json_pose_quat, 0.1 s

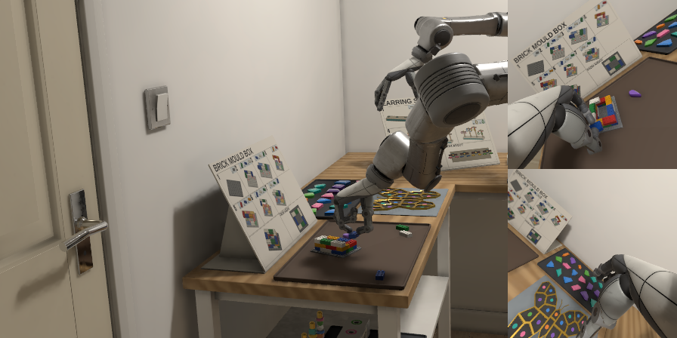R 526 -421 296, 0 0 -100, 100 0 0, 104, tips 9 -10 133, 25 112 135, 7 113 135, -11 113 131. L 625 110 60, 3 -6 -100, -98 17 -4, 1, tips 18 -38 123, 19 -64 124, 7 -48 72, -11 -45 65. Camera 469 1637 528, 24 -95 -19, -97 -23 -6
{"right": {"position": [0.526, -0.421, 0.296], "rotation": [0.001, -0.707, -0.707, 0.001], "gripper": 0.104, "thumb": [0.009, -0.010, 0.133], "index": [0.025, 0.112, 0.135], "middle": [0.007, 0.113, 0.135], "ring": [-0.011, 0.113, 0.131]}, "left": {"position": [0.625, 0.110, 0.060], "rotation": [0.007, 0.642, -0.766, 0.031], "gripper": 0.001, "thumb": [0.018, -0.038, 0.123], "index": [0.019, -0.064, 0.124], "middle": [0.007, -0.048, 0.072], "ring": [-0.011, -0.045, 0.065]}}

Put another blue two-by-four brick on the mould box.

{"right": {"position": [0.526, -0.421, 0.297]}, "left": {"position": [0.639, 0.092, 0.053], "rotation": [0.015, 0.564, -0.825, 0.040], "gripper": 0.000, "thumb": [0.018, -0.041, 0.122], "index": [0.019, -0.060, 0.123]}}
